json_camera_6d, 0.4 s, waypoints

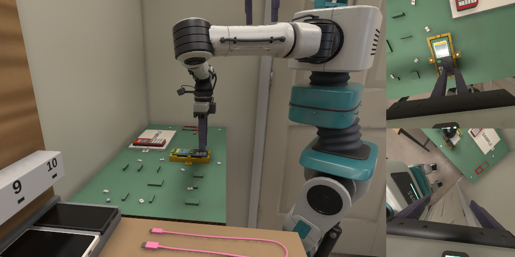R 263 -421 943, 10 93 36, -47 -28 84, 128. L 37 59 915, 0 96 30, 20 -29 94, 23. Base. Camera 388, 0 -95 -30
{"right": {"position": [0.263, -0.421, 0.943], "rotation": [-0.880, 0.251, -0.405, -0.466, -0.277, 0.840], "gripper": 0.128}, "left": {"position": [0.037, 0.059, 0.915], "rotation": [-0.980, -0.055, 0.190, 0.197, -0.292, 0.936], "gripper": 0.023}, "base": [0.000, 0.000, 0.000]}

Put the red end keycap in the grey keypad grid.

{"right": {"position": [0.263, -0.421, 0.944], "rotation": [-0.880, 0.250, -0.405, -0.465, -0.277, 0.841], "gripper": 0.128}, "left": {"position": [0.019, 0.012, 1.061], "rotation": [-0.897, -0.136, 0.421, 0.442, -0.272, 0.855], "gripper": 0.023}, "base": [0.000, 0.000, 0.000]}
